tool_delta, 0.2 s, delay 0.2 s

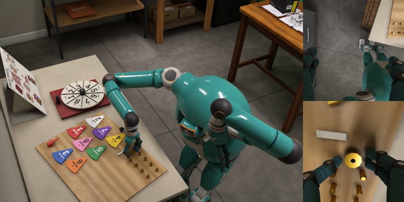R -61 1400 1168, 0 100 0, 61 0 79, 43, tips 0 -30 146, 12 30 147, -12 29 147. L 254 1015 844, 0 100 0, -62 0 79, 126, tips 0 75 145, 12 -74 147, -12 -74 147. Base. Camera 1426, 2 67 75, 100 -3 0

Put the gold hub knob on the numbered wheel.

R500500501500500500489t500506500i500495500m500495500
